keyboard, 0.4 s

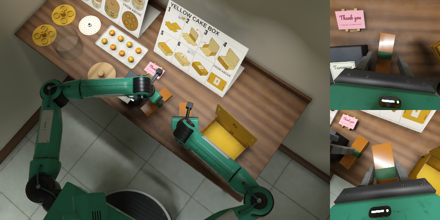R 12 1556 480, 2 84 54, 100 1 -5, 55. L -121 1582 594, 20 97 17, 66 0 -76, 70. Base. Camera 1670, -5 95 31, 100 5 0

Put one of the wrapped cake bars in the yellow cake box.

R> d49 r6 s32 q16 x5 L> d1 f3 s1
